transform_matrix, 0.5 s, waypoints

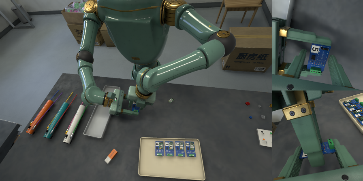R 546 172 68, -24 85 -47, 97 26 -2, 59. L 546 172 79, 10 -37 -92, -24 89 -38, 46. Camera 820 384 664, -49 -34 -80, -36 92 -17
right matrix: -0.104 0.966 -0.235 0.546 0.457 0.257 0.852 0.172 0.883 -0.019 -0.468 0.068; gripper: 0.059
left matrix: -0.967 -0.235 0.099 0.546 -0.255 0.893 -0.371 0.172 -0.001 -0.384 -0.923 0.079; gripper: 0.046

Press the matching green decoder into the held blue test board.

right matrix: -0.107 0.966 -0.235 0.546 0.456 0.258 0.852 0.172 0.883 -0.016 -0.468 0.068; gripper: 0.049
left matrix: -0.942 -0.322 0.097 0.540 -0.335 0.871 -0.359 0.186 0.031 -0.370 -0.928 0.099; gripper: 0.028
